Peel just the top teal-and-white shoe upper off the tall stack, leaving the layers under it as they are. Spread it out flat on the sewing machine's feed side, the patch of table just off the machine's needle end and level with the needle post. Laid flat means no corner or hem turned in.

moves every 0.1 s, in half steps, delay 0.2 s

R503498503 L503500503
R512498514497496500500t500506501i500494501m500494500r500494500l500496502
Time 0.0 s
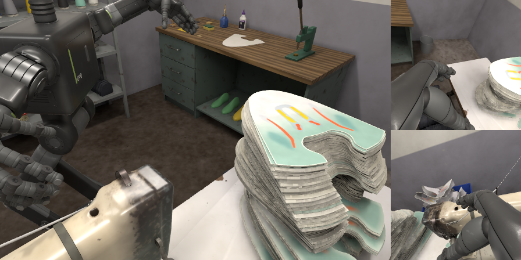C535 R451560325571561535544501410096t515488623i521606624m504606625r487607622l472604602e371601336 L489556481534562430418483446096t515512623i521394624m504394625r487393622l472396602e455549574

R529496530495490497500t500511501i500489501m500488500r500488500l500491504
R552496550489482494500t500511501i500488501m500488500r500488500
R569496567485474492500t500508500i500490500m500489500r500489500
R578496578484470490500t500512501i500495501m500498500r500495500l501496502
R579494582482470489500t500502500i500499500m500498500r500498500l501496502
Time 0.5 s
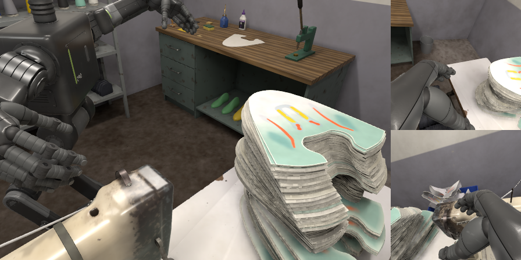C535 R458560332569561538551495414081t515499624i521594626m504595625r488595622l472596606e372601336 L489556481534562430418484446096t515512623i521394624m504394625r487393622l472396602e455549574

R579496582484472488500t500507500i500497500m500498500r500499500
R578498583484474488500t501518499i500489500m500493500l500498501e515470484
R578502586483476486500t500499500i500502500m500499500
R575506589481478485500i500502500m500499500
R573508590481482485500i500505499m500502500
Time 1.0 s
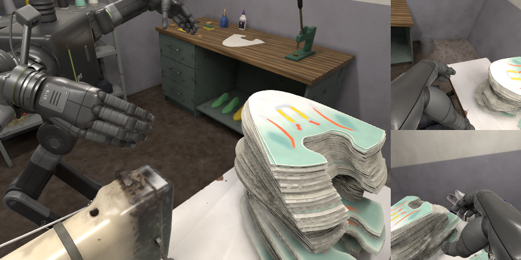C535 R475559350565561546568480430064t515510625i521587626m504590625r488591622l473592608e377596332 L489556481534562430418484446096t515512623i521394624m504394625r487393622l472396602e455549574

R572512591481486485500
R567516593481488485500
R566520594481490485500
R564522595478492484500
R563524594478496484500
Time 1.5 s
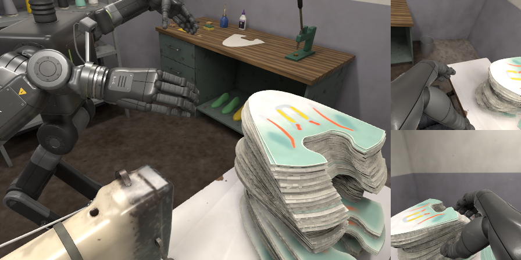C535 R495563375566560545574458447070t515504625i521589625m504590625r488590622l472592608e385583328 L489556481534562430418484446096t515512623i521394624m504394625r487393622l472396602e455549574

R560526593480498486500
R556526592478498487500e610392523
R547524578482498489500e603422530
R534518560486500491500
R520508535492500494500
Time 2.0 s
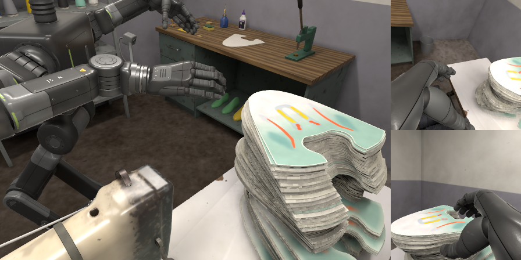C535 R510570398572560536570441460071t515504625i521589625m504590625r488590622l472592608e406556328 L489556481534562430418484446096t515512623i521394624m504394625r487393622l472396602e455549574

L497498500
hold
R497498500
hold
R496500498498498501500
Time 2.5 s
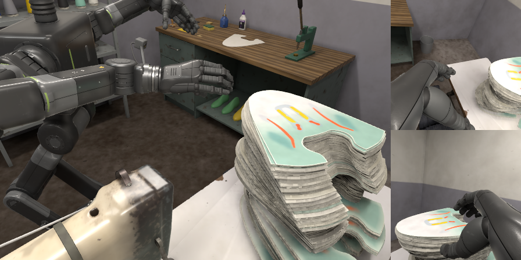C535 R514572404574559533568437463071t515504625i521589625m504590625r488590622l472592608e418548333 L490556481534562430418483446096t515512623i521394624m504394625r487393622l472396602e455549574

R486510483497492503500
R471522464497482503500
R454534444494472502500
R445542437493468501500
R447546445492468491500
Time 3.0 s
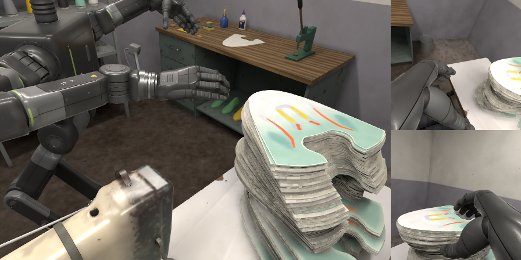C535 R510575399570561538572437470071t515504625i521589625m504590625r488590622l472592608e411554329 L490556481534562430418483446096t515512623i521394624m504394625r487393622l472396602e455549574

R457546460490472479500
R479542482489482472500
R494534502489492469500
R511526528489500472500
R524520543489506475500e537582521
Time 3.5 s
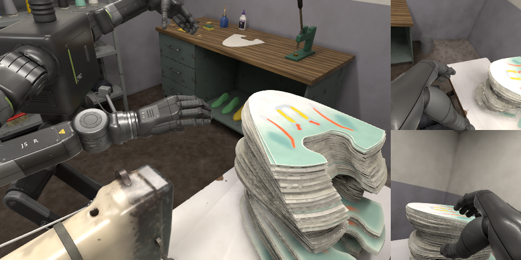C535 R500586389568555548566426491071t515504625i521589625m504590625r488590622l472592608e385582328 L489556480534562430418484446096t515512623i521394624m504394625r487393622l472396602e455549574

R532516552487508479500e555570521
R538512559488510484500e571556520
R544508565488510489500e583546523
R548504570488512492500
R554504577487516498500
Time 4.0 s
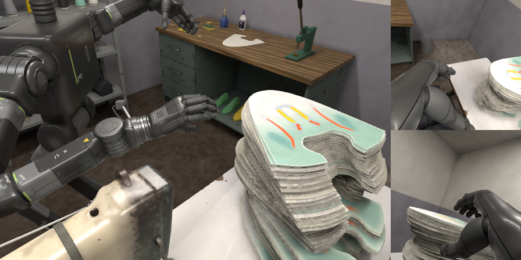C535 R507591400580545538551414496071t515504625i521589625m504590625r488590622l472592608e394602333 L489556481534562430418483446096t515512623i521394624m504394625r487393622l472396602e455549574

R563502588487518501500
R568500597487518503500
R570500598487516506500
R570498598488518508500e619530609
R568496597490518506500e610516614
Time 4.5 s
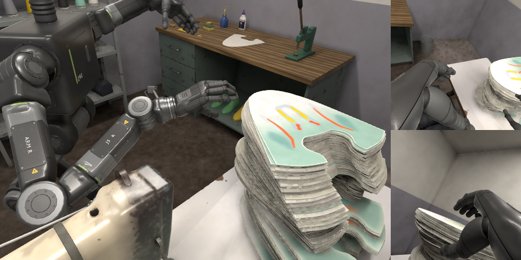C535 R521591418585547523549413498071t515504625i521589625m504590625r488590622l472592608e423616348 L490556481534562430418483445096t515512623i521394624m504394625r487393622l472396602e455549574

R567496595490518506500e597506617
R567498593491518508500e585498619
R569500586491516508500
R570504571492514507500
R569510543497510505500
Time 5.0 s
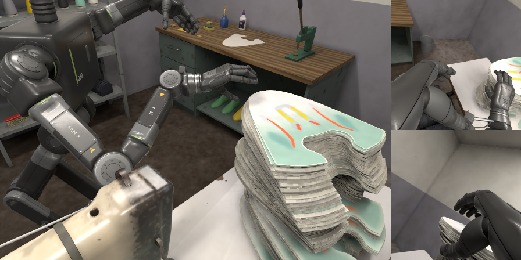C535 R541592444584555503555416498071t515504625i521589625m504590625r488590622l472592608e449620377 L490556481534562430418483446096t515512623i521394624m504394625r487393622l472396602e455549574

R567516513500506503500
R559520486e515486511
R547520472
R536516466
R529512469500500500500
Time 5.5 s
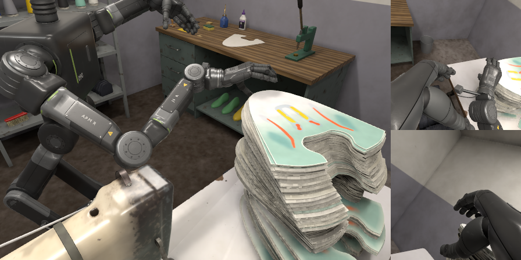C535 R558595451582557496557418498071t515504625i521589625m504590625r488590622l472592608e459616394 L490556481534562430418483446096t515512623i521394624m504394625r487393622l472396602e455549574

R515506481
R505502490
hold
R497498497
hold
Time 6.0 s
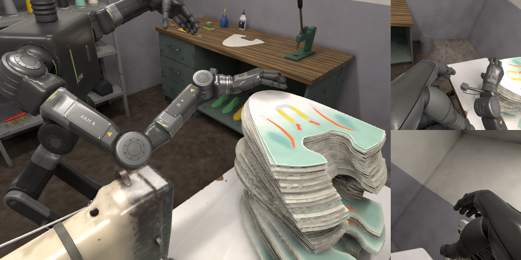C535 R563598447582558496558418498071t515504625i521589625m504590625r488590622l472592608e459615392 L490556481534562430418483446096t515512623i521394624m504394625r487393622l472396602e455549574

hold
hold
R496496498
hold
hold
R497498497
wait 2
R500506500
R504516502
R501516502
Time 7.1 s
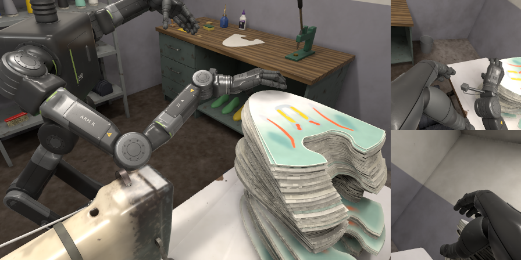C535 R563598446582558496557418498071t515504625i521589625m504590625r488590622l472592608e459615392 L490556481534562430418483446096t515512623i521394624m504394625r487393622l472396602e455549574

R496508498
R485500492
R475498487
R467498484
R460500482e484510472
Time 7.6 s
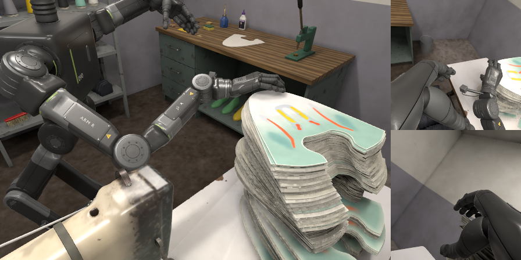C535 R562601446582558496557418498071t515504625i521589625m504590625r488590622l472592608e458616392 L490556481534562430418483446096t515512623i521394624m504394625r487393622l472396602e455549574

R460498482m500499500e482508470
R463500482e482510473
R466498485e483510478
R470498487
R481498490
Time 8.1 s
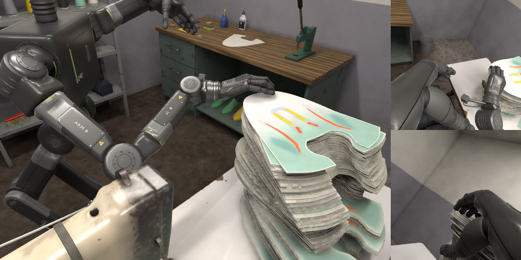C535 R553601442582557496557418498071t515504625i521589625m504590625r488590622l472592608e454619385 L490556481534562430418483446096t515512623i521394624m504394625r487393622l472396602e455549574

hold
Rm500498500
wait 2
R490480501t500504500i500493501m500494500r500495500l500492501
R479464500t500510500i500488500m500489500r500489500l500487501
R465458493502500499500t500510500i500488500m500488500r500488500l500487500
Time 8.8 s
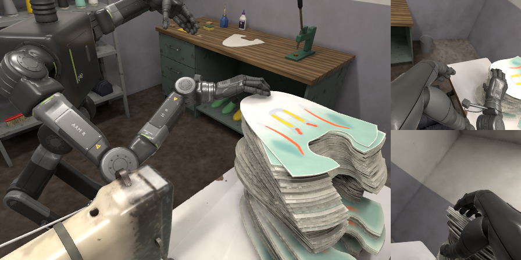C535 R550601441582557496557418498071t515504625i521589625m504590625r488590622l472592608e452620383 L490556481534562430418483446096t515512623i521394624m504394625r487393622l472396602e455549574

R456468483t500510500i500489500m500488500r500488500l500489500
R447480472t500509500i500488500m500488500r500488500l500490500e480502465
R443490465t500509500i500493500m500493500r500489500l500495500e473504457
R443498459t500510500i500494500m500495500r500495500l500496500e466504452
R449498454t500503499i500497499m500498499r500497500l500498500
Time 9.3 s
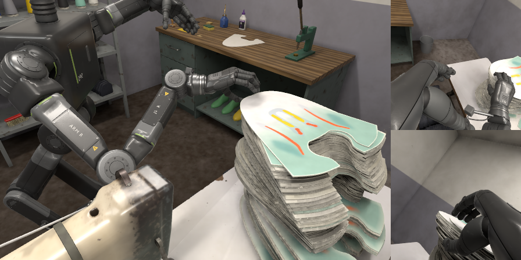C535 R541594438582557496557418497042t515516625i521573626m504573626r488574622l472574609e450620379 L490556481534562430418483446096t515512623i521394624m504394625r487393622l472396602e455549574

R462498448t501516496i500489498m500493499
R474498443t500503500i500499500m500498500
R487498440t501512497i500496499m500498499r500499500
R497496442t499496501i500505501m500502500e471482451
R505498442t499496501e475478453
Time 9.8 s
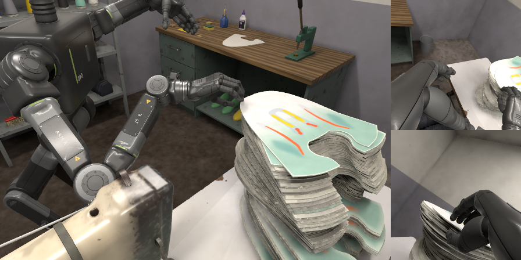C535 R531593426582557496557418497017t516531623i521562624m504565625r488568622l472569609e441620366 L490556481534562430418483446096t515512623i521394624m504394625r487393622l472396602e455549574

R508496445m500501501e477478459
R514498458
R522496476
R525496489
R521494497
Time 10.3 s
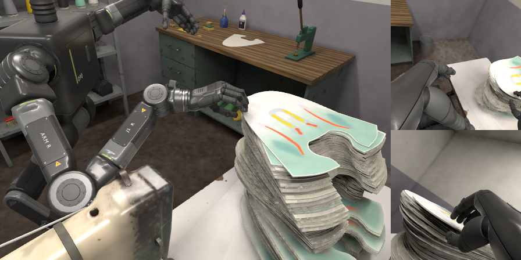C535 R532593413582557496557418497024t515527624i521567625m504567625r488567622l472569609e435615355 L490556481534562430418483446096t515512623i521394624m504394625r487393622l472396602e455549574

R511496501
hold
hold
hold
hold
hold
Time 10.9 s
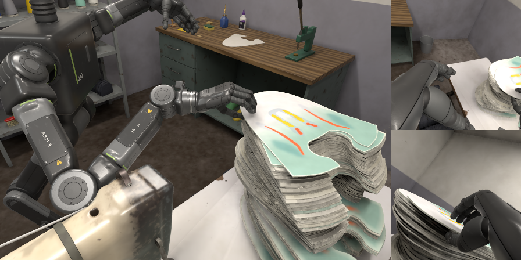C535 R536593411582557496557418497025t515527624i521567625m504567625r488567622l472569609e436615356 L490556481534562430418483446096t515512623i521394624m504394625r487393622l472396602e455549574

hold
R500498503
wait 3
Rt500503500i500498500m500497500r500497500l500497500
Rt500506500i500495500m500495500r500495500l500495500
Rm500495500r500495500l500495500
Rt500505500i500495500m500495500r500495500l500494500
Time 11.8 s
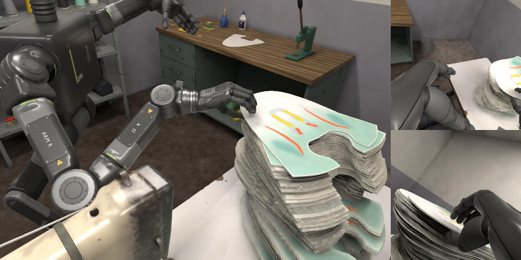C535 R537593411582557496557418497023t515528624i521566625m504565625r488566622l472568609e437615356 L490556481534562430418483446096t515512623i521394624m504394625r487393622l472396602e455549574

Rt500504500i500495500m500495500r500495500l500494500
Rt500504500i500495500m500495500r500495500l500494500
Rt500504500i500495500m500495500r500494500l500494500
Rt500505500i500495500m500495500r500494500l500494500
Rt500505500i500495500m500495500r500494500l501494500
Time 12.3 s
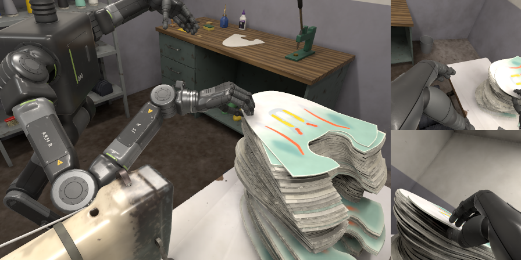C535 R537593411582557496557418497007t515536624i521558625m504557625r488558622l472559609e437615356 L490556481534562430418483446096t515512623i521394624m504394625r487393622l472396602e455549574

Rt500500499i500494500m500494500r500494500l501494500
Rt500500499i500494499m500493499r500494500l501495500
Ri500493498m500492498
Rt501511497m500496497
Rt501514497i499494498
